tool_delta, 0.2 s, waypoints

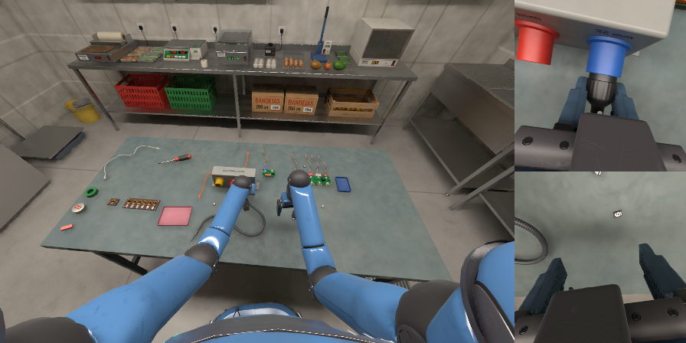R 145 744 398, 0 100 0, 100 0 8, 94. L -54 809 545, 3 90 44, 100 0 -8, 33. Base. Camera 873, 0 76 64, 100 0 0

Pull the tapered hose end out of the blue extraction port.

R496499498500500500500 L479500490500499500467
